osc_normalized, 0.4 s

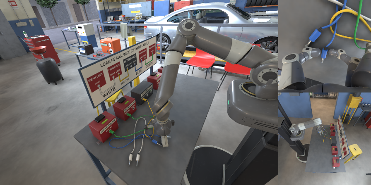R 436 242 4, 1 -9 -100, 55 -83 8, 23, tips 0 -24 157, 30 125 157, 0 22 160, -30 125 157. Base. Camera 286 685 679, 44 -69 -58, -87 -49 -8

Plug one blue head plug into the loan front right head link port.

[-0.001, 0.001, 0.010, 0.000, 0.000, 0.000, 0.86, 0.000, 0.015, -0.004, 0.000, 0.000, 0.000, 0.000, -0.033, 0.000, 0.000, 0.000, 0.000, 0.000, 0.000, 0.000]
